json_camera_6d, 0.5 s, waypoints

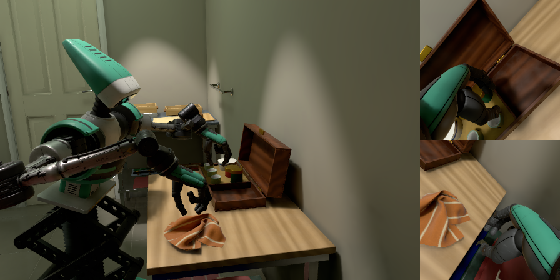R -50 182 929, 3 97 24, 94 -10 32, 23, tips 15 28 124, 23 67 125, 6 66 125, -10 40 65, -22 39 59. L 29 87 1371, 5 97 24, -99 2 12, 31, tips 15 -24 124, 24 -70 125, 6 -70 125, -10 -40 66, -21 -39 60. Base. Camera 547, -3 -97 -24
{"right": {"position": [-0.050, 0.182, 0.929], "rotation": [-0.336, -0.217, 0.917, 0.942, -0.104, 0.320], "gripper": 0.023, "thumb": [0.015, 0.028, 0.124], "index": [0.023, 0.067, 0.125], "middle": [0.006, 0.066, 0.125], "ring": [-0.010, 0.040, 0.065], "little": [-0.022, 0.039, 0.059]}, "left": {"position": [0.029, 0.087, 1.371], "rotation": [-0.112, 0.244, -0.963, -0.993, 0.017, 0.119], "gripper": 0.031, "thumb": [0.015, -0.024, 0.124], "index": [0.024, -0.070, 0.125], "middle": [0.006, -0.070, 0.125], "ring": [-0.010, -0.040, 0.066], "little": [-0.021, -0.039, 0.060]}, "base": [0.000, 0.000, 0.000]}

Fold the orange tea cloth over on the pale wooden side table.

{"right": {"position": [-0.042, 0.198, 0.948], "rotation": [-0.753, -0.135, 0.644, 0.657, -0.202, 0.726], "gripper": 0.026, "thumb": [0.014, 0.026, 0.125], "index": [0.024, 0.068, 0.126], "middle": [0.006, 0.068, 0.125], "ring": [-0.010, 0.040, 0.066], "little": [-0.021, 0.039, 0.060]}, "left": {"position": [-0.068, 0.131, 1.216], "rotation": [-0.333, 0.239, -0.912, -0.942, -0.047, 0.331], "gripper": 0.030, "thumb": [0.015, -0.024, 0.124], "index": [0.024, -0.070, 0.125], "middle": [0.006, -0.070, 0.125], "ring": [-0.010, -0.040, 0.066], "little": [-0.021, -0.039, 0.060]}, "base": [0.000, 0.000, 0.000]}
